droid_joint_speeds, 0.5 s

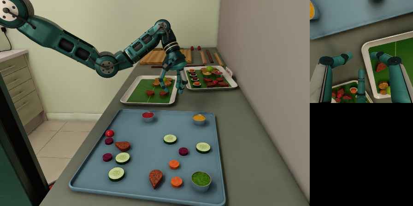R joints 3 44 77 -38 -103 -125, 603 -92 77, -1 0 -100, -29 96 0, 51, tips 0 -34 153, 29 17 153, -30 17 153. Torso joints 585. Base. Camera 287 -838 427, 25 85 -46, 95 -32 -6

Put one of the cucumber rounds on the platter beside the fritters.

[0.53, 0.07, -0.14, 0.18, 0.27, -0.25, 0.65, 0.000, 0.000, 0.000, 0.000, 0.000, 0.000, 0.000, 0.000, 0.000, 0.000, 0.000, 0.000, 0.000]
